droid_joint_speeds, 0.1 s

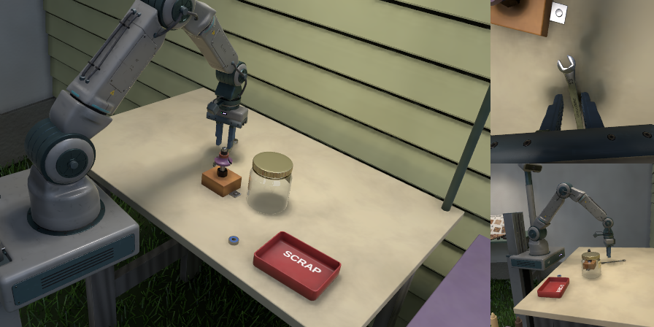R joints 2 36 12 100 -10 44 -9, 579 60 56, 0 0 -100, -40 91 0, 26. Torso joints 587. Base. Camera -291 -865 763, 62 59 -52, 73 -67 11

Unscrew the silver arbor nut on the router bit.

[0.01, -0.43, -0.11, 0.07, 0.20, 0.32, 0.42, 0.77, 0.000, 0.000, 0.000, 0.00]
